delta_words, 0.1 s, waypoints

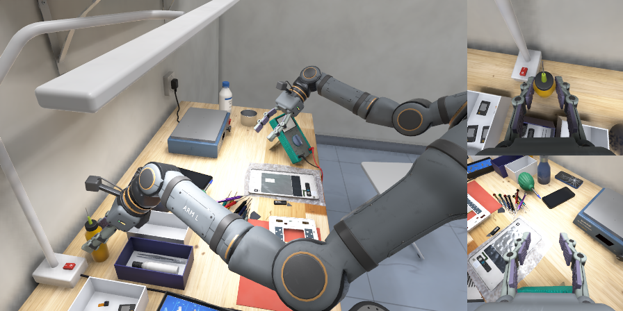R 120 461 841, -64 64 -43, -56 0 83, 56. L -290 525 447, -70 71 -2, -4 0 100, 38. Camera 1344, 2 55 83, 100 -4 0

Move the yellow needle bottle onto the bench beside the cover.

R right 0 L right 0 tipaway 0 close 6
